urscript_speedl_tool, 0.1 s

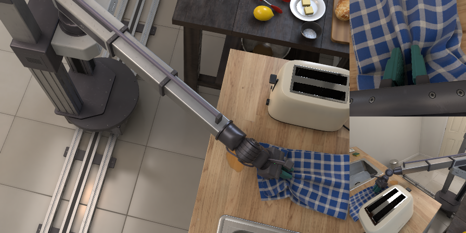R 345 1471 392, 77 59 -24, -30 0 -96, 15. Camera 1648, -2 93 38, 100 2 0

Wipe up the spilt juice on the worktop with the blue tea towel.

speedl(in_tool([-0.058, -0.036, -0.113, -0.01, 0.09, -0.01]), a=5)
rq_move(233)
